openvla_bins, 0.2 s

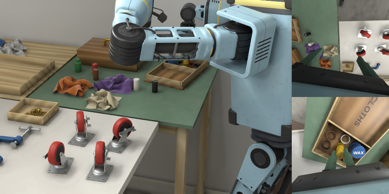R 188 -193 2259, -2 90 44, -96 11 -26, 23. L -40 -173 1694, -13 85 51, -51 38 -77, 110. Base. Camera 1748, 1 -90 -44

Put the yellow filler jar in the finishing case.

128 135 132 128 128 128 34 128 128 128 128 128 128 255 128 128 128
